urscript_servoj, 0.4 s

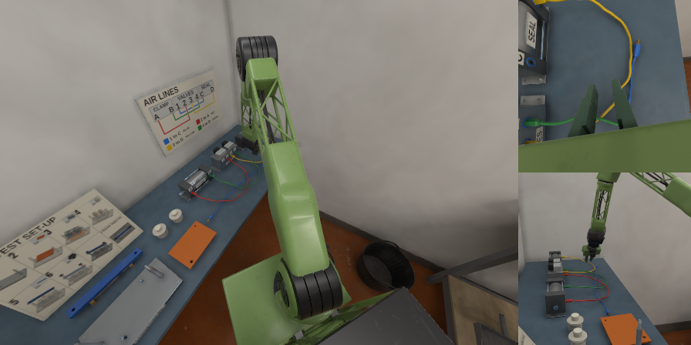R joints 9 53 115 49 -28 -16, 880 -214 86, 43 -42 -80, -70 -71 0, 24. Torso joints 805. Base. Head -23 47. Camera 13 163 877, 63 -27 -73, -39 -92 0
servoj([0.1552, 0.9200, 1.9984, 0.8534, -0.4818, -0.2742])
rq_move(195)
set_torso([0.805])
set_base([0.000, 0.000, 0.0000])
set_head([-0.4033, 0.8147])

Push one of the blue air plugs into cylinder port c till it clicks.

servoj([0.1996, 0.9807, 1.8984, 1.2960, -0.5320, -0.4241])
set_base([0.000, 0.000, 0.0004])
